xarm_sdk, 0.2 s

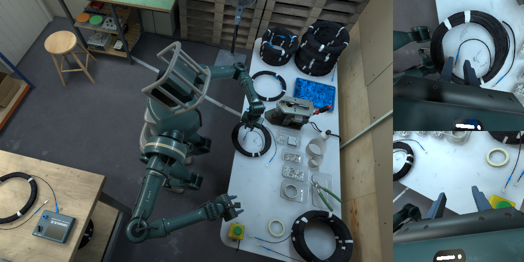R 419 -311 880, 57 41 -72, 60 -80 2, 58. L 416 137 835, 1 -1 -100, 97 -25 1, 24. Base. Camera 276 -542 2053, -11 43 -90, 97 24 0
right.set_servo_cartesian([418.8, -310.6, 880.0, 178.8, -44.3, 37.5])
right.set_gripper_position(451)
left.set_servo_cartesian([415.5, 136.7, 835.3, 179.5, 0.2, 75.6])
left.set_gripper_position(185)
base.move(0.0, 0.0, 0.0)

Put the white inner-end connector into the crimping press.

right.set_servo_cartesian([423.6, -367.7, 876.6, 178.6, -44.9, 28.9])
left.set_servo_cartesian([415.4, 137.0, 835.3, 179.5, 0.2, 75.6])
base.move(0.2, 0.0, 0.0)
